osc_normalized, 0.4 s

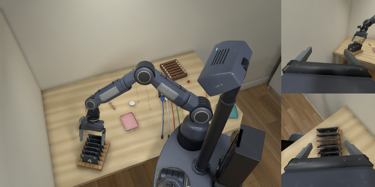R 540 95 133, -11 50 -86, 97 22 0, 110. L 211 502 279, 98 -19 -7, -20 -97 -16, 110. Base. Camera 4 587 1320, 28 -58 -76, -91 -42 -1

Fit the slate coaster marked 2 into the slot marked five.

[-0.004, 0.007, -0.084, 0.005, -0.003, 0.000, -1.00, 0.000, 0.000, 0.000, 0.000, 0.000, 0.000, -1.00, 0.000, 0.000, 0.000]
